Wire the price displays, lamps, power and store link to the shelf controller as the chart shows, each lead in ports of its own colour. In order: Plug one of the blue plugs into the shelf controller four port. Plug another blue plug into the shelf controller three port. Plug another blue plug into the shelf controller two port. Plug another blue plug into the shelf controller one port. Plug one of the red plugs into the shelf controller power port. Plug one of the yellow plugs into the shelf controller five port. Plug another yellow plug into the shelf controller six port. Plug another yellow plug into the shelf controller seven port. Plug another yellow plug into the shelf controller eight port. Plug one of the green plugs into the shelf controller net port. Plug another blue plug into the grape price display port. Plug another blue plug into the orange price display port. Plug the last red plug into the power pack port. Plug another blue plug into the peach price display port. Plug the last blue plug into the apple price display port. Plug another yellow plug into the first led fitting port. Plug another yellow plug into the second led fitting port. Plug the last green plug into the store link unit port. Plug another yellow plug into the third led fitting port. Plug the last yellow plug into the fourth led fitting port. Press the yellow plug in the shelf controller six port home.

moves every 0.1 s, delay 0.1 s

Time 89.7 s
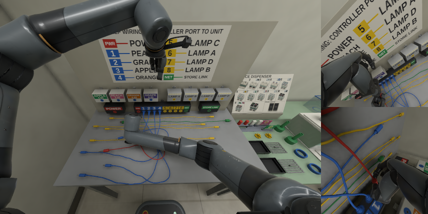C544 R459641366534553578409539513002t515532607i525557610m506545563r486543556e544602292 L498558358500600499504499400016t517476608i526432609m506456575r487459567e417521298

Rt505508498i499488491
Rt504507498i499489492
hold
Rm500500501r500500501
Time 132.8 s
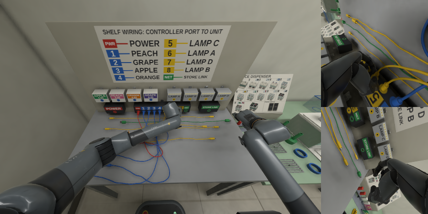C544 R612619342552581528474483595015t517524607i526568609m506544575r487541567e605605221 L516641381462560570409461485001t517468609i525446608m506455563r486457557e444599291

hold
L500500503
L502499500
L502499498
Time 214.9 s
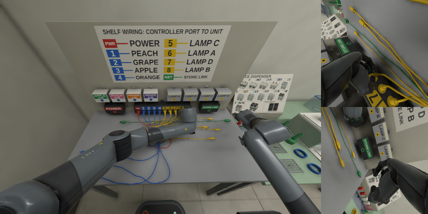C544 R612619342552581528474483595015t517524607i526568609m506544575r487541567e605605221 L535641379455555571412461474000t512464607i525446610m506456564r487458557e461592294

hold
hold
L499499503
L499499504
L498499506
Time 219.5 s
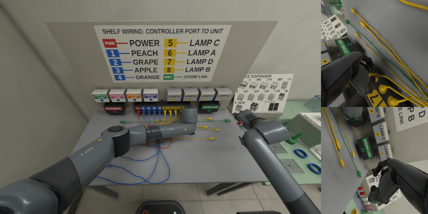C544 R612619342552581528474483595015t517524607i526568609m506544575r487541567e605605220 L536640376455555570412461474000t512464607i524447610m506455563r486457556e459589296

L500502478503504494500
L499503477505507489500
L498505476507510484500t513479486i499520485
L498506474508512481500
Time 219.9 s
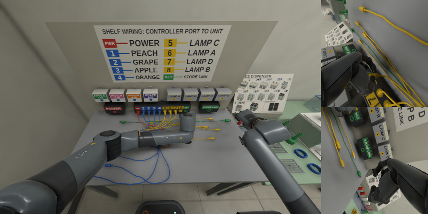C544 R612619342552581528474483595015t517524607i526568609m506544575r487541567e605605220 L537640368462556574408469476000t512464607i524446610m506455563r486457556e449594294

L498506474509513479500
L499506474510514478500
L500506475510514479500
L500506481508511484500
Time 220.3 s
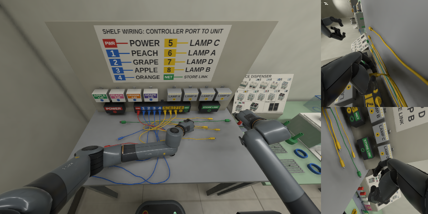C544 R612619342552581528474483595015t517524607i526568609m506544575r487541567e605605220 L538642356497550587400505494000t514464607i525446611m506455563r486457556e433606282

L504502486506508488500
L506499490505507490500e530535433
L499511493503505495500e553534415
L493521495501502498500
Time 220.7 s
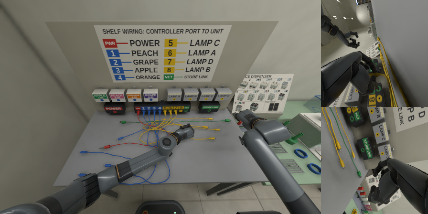C544 R612619342552581528474484595015t517524607i526568609m506544575r487541567e605605220 L540642349519539590404525509000t514465608i525446611m506455563r486457556e436620259

L495521496501501499500t506479488i498520483
L498503506499500500500e500500500
R492508520 L504503503e508510483
R481508531497499498500 L526487484511513499500
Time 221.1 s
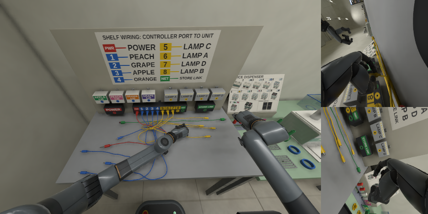C542 R610620346551581530475481595015t517524607i526568609m506544575r487541567e599607231 L526651364507544589402519498000t512464607i524446610m506455563r486457556e426618277

R475512536 L558487459e532538440
L601482440t510479489i499521484e545551427
R477513532 L616482428e543555421
R498510517499500501500 L600482428476526446500e533553421
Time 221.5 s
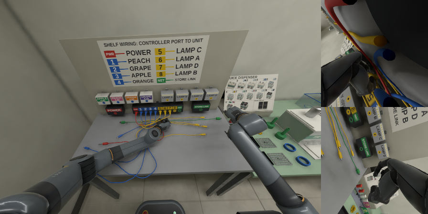C540 R600621358552580530474481595015t517524607i526568609m506544575r487541567e589611254 L496654388482517597405471487000t509464607i524449610m506455563r486457556e413612299

R518507505 L601481416e525558413
R530513494500501505500
L589482390469514445500e510570399
hold
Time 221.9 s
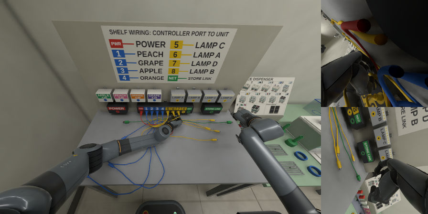C544 R615619345554580527474485595015t517524607i526568609m506544575r487541567e612606222 L526648377496513599405470500000t508463606i524449610m506455563r486457556e439602287

L564479385468509442500t512475487i499517482
R493502503
R497504507 L525487454
R504503506 L520508490488500488500 B500500501
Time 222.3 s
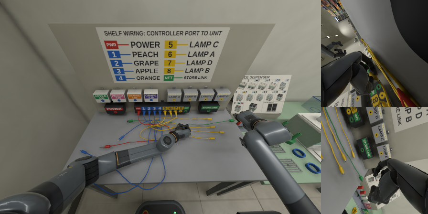C543 R613618342552581528475483595015t517524607i526568609m506544575r487541567e606605222 L531645364509520598402483513000t506462606i524451610m506455563r486457556e429607283

R505501499 B500500501
L503497497490494486500t515481491i499515487e510520476 B500500500
R498499498 L500498498t515482491m500500501r500500501
Lt514486494i499512490
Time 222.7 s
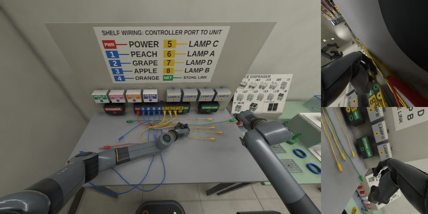C544 R613619341552581528475483595015t517524607i526568609m506544575r487541567e604605219 L535649358514524596403483518000t505460605i524451609m506455563r486457556e429608279

R500502502 Lt514487495i499511491m500501502r500501502
Lt514486494i499512490
Lt514485493i499514489
hold
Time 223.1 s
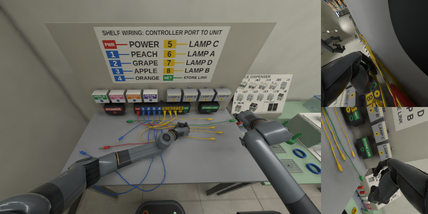C544 R613619341552581528475483595015t517524607i526568609m506544575r487541567e604605219 L535648359512530595401495514000t506460606i524450610m506455565r487458558e431610276

hold
R501501500
hold
hold
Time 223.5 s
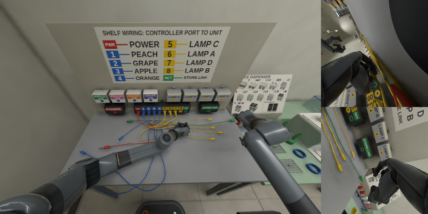C544 R613619341552581528475483595015t517524607i526568609m506544575r487541567e605605219 L535648359512530595401495514000t506460606i524450610m506456565r487458558e431611276

hold
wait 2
L501496498499499497500
L501494496497498495500i499513489m500500501
L500491495494496494500
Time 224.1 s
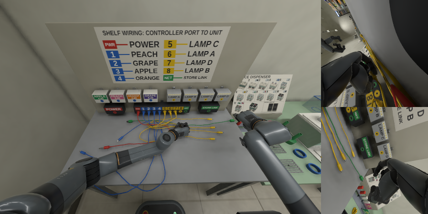C544 R613619341552581528475483595015t517524607i526568609m506544575r487541567e604605219 L535648359511531594401496513000t506460606i524450610m506456565r487458558e431611276

L499490493491494493500
L500491488490494493500
L501494483490495493500
L502497476491495494500t514484492i499515488
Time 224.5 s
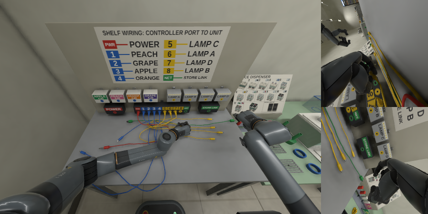C544 R613619341552581528475483595015t517524607i526568609m506544575r487541567e604605219 L535644355508541591400508505000t506460606i524450610m506456566r487458558e429609276

L502501469491496495500e494504492
L503502466492496495500
L503503466492496495500
L504502466492496495500
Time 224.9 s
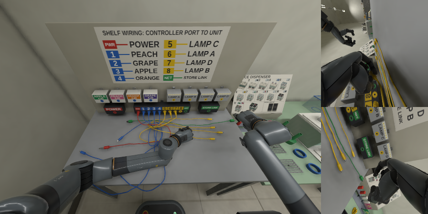C544 R613619341552581528475483595015t517524607i526568609m506544575r487541567e605605219 L536644342507553585401517497000t506460606i524450610m506456566r487458558e426612272

L503503468493496495500
L503506474494497496500
L502508480496498497500t514485493i499514489
L501511489498499499500e501504493
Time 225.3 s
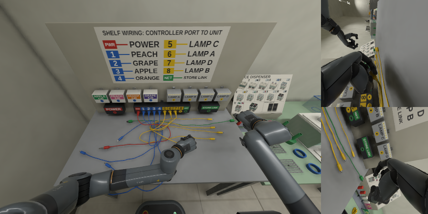C544 R613619341552581528475483595015t517524607i526568609m506544575r487541567e604605219 L538646329507561579403524490000t506460606i524450610m506456566r487458558e426616264

L500513495498499500500
L500511499
L500507500
L500503500
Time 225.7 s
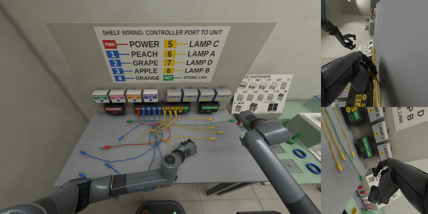C544 R613619341552581528475483595015t517524607i526568609m506544575r487541567e605605219 L538651325506563577404524487000t506460606i524450610m506456566r487458558e427618261

L500501500
hold
hold
hold
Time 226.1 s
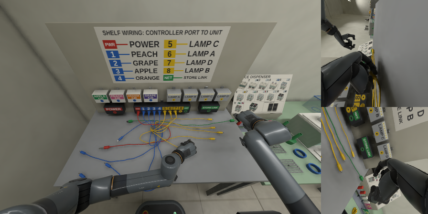C544 R613619341552581528475483595015t517524607i526568609m506544575r487541567e605605219 L538652325506563577404524487000t506460606i524450610m506456566r487458558e427618261

Lt513488494i499511490r500500501
Lt510497499i500500496m500500504r500501504
Lt511511501i501486499m500500506r500501505
Lt510515502i502484499m500500506r500501506
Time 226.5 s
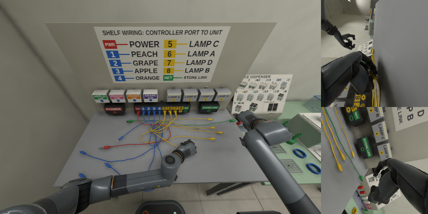C544 R613619341552581528475483595015t517524607i526568609m506544575r487541567e605605219 L538652325506563577404524488000t507461606i524448610m506456567r487458560e427618261

Lt504515501i501486499m500500505r500501505
Lt504511502i501490499
Lt503505500i500497500
Lt503501499i500501500
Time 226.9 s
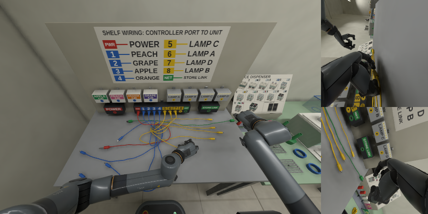C544 R613619341552581528475483595015t517524607i526568609m506544575r487541567e604605219 L538652325506563577404524488018t515477608i526430608m506456574r487460566e427618261

hold
hold
Lt502499500
Lt501498500i500502500
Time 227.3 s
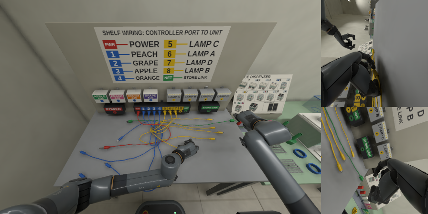C544 R613619341552581528475483595015t517524607i526568609m506544575r487541567e605605219 L538652325506563577404524488018t517478607i526431608m506456575r487460567e427618261

Lt501494499i500506498m500500497r500500497
Lt501491498i499509497
Li499507497m500500497r500500497
Lt501497500i500503500m500500497r500500497
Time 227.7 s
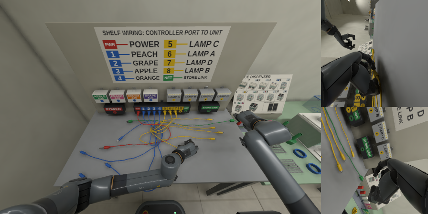C544 R613619341552581528475483595015t517524607i526568609m506544575r487541567e605605219 L538652325506563577404524488013t517474607i526434608m506456572r487460564e427618261

L500496500t501499500i500501500m500500497r500500497
L500489500t501501500m500500497r500500497
L500483500t500499500i500502500r500499498
L500479499r500499500
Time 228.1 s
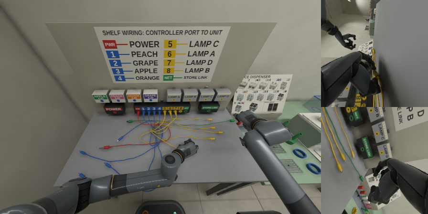C544 R613619341552581528475483595015t517524607i526568609m506544575r487541567e605605219 L538650325506563577404524488012t518474607i526434608m506456569r487460561e427617262

L500483500t499502501i500496501m500500506r500500506
L500492500t500503501m500500507
Lr500500505
Li500499500r500500502
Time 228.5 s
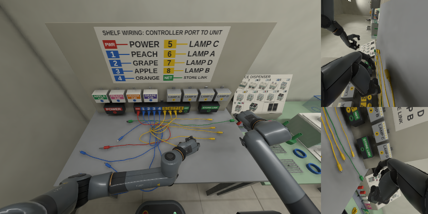C544 R613619341552581528475483595015t517524607i526568609m506544575r487541567e605605219 L538643325506563577404524488013t517474607i526433609m506456571r487460564e426616264

hold
hold
R490501498500501501500 L490498501500498499500
R478503496500502501500 L477496502499495499500
R461504493500504501500 L461494502498491499500e475497488
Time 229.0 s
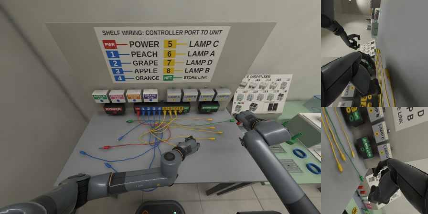C544 R611620340551581527476483596015t517524607i526568609m506544575r487541567e603605219 L536643325505563577404525486016t517476608i526431609m506456575r487460567e424616263

R448506490500507502500 L448492503497487499500e468494482
R442507489500508503500 L442490504497486498500e467493478
R441508490500507503500 L441490505498485498500e467491476
R442509490499507503500 L441491505498485499500
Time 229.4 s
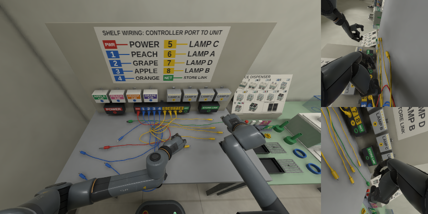C544 R591622336551583523485482597015t517524607i526568609m506544575r487541567e594613221 L515640326494567574408526469016t517476608i526431609m506456575r487460567e412614255

R442508490499507503500 L442490505497485499500
R441508489499507503500 L441490505497485499500
R441508489499507503500 L440490505497485499500e472481478
R442509490499507503500 L440491505497485499500e473478480
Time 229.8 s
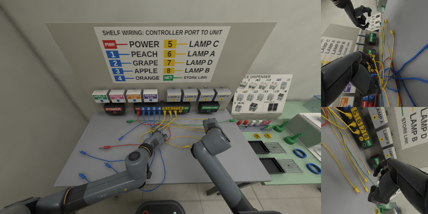C544 R568626331550585518495482598015t517524607i526568609m506544575r487541567e581621226 L492636328482570569417526451016t517476608i526431609m506456575r487460567e398608244

R446508491499507503500 L441491505497485499500e475476480
R458506493499505503500 L442490505498485499500e477474480
R473504495499503502500e490502511 L442490505498485499500e479472482
R487503497e500501509 L441491506497485499500
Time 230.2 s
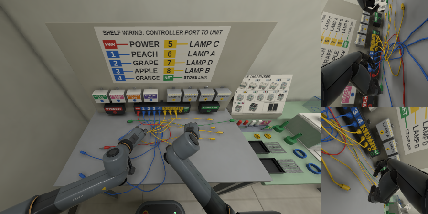C544 R541629326548587512507483598015t517524607i526568609m506544575r487541567e567625231 L462632329467574559432525431016t517476608i526431609m506456575r487460567e387597234

L441491506497485499500
L441490506497485499500
L441491505497485499500
L440491505497485499500
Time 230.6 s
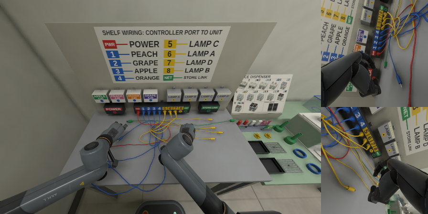C544 R538630325547587511508483598015t517524607i526568609m506544575r487541567e567625234 L438628330459577549448524418016t517476608i526431609m506456575r487460567e378582227

L440491506497485499500e491467491
L441491507497485500500e492469492
L444491506498486500500e495473493
L456493504498489499500
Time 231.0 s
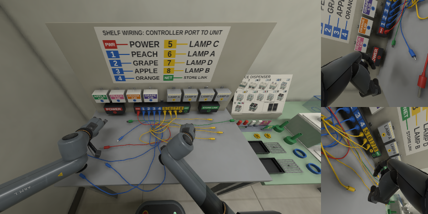C544 R538630325547587511508484598015t517524607i526568609m506544575r487541567e567625234 L408624332450580533470520407016t517476608i526431609m506456575r487460567e374568222

L471496503499492500500
L485498502
hold
hold
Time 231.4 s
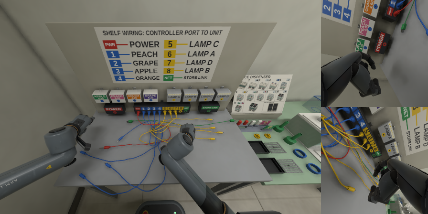C544 R538630325547587511508484598015t517524607i526568609m506544575r487541567e567625234 L394622333447581526481518403016t517476608i526431609m506456575r487460567e373563221

hold
hold
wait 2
R500506499501500496500
R500515498501500492500
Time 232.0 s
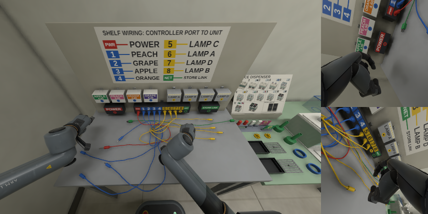C544 R538630325547587511508484598015t517524607i526568609m506544575r487541567e567625233 L394622333447581526481518403016t517476608i526431609m506456575r487460567e373563221

R500526497502501486500
R500535496503501481500
R500537495502501482500
R500533496501501486500
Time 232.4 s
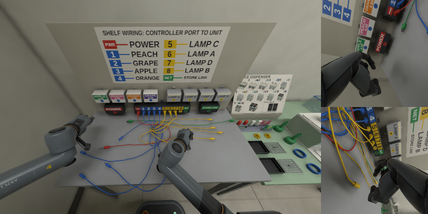C544 R538638324561578513506480598015t517524607i526568609m506544575r487541567e570625233 L394622333447581526481518403016t517476608i526431609m506456575r487460567e373563221

R500526498501501491500
R500520499501500495500
R500513500
R500507500
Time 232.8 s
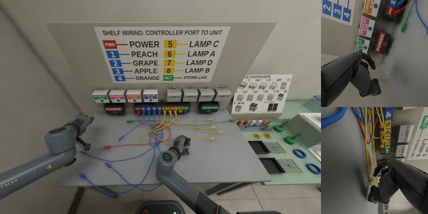C544 R539651323575565514503476597015t517524607i526568609m506544575r487541567e569625234 L394622333447581526481518403016t517476608i526431609m506456575r487460567e373563221

R500504500
L500500500
hold
R501502500t503499501
Rt504499502
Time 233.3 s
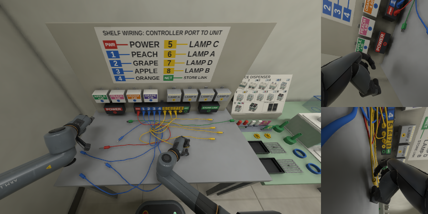C544 R539654323576564514502476597015t515525607i526568609m506544575r487541567e569625234 L394622333447581526481518403016t517476608i526431609m506456575r487460567e373563221

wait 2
Rt504498501
Rt505498501
hold
Rt503501501i500497500
Rt502504500i500495500
Rt501504500i499495500
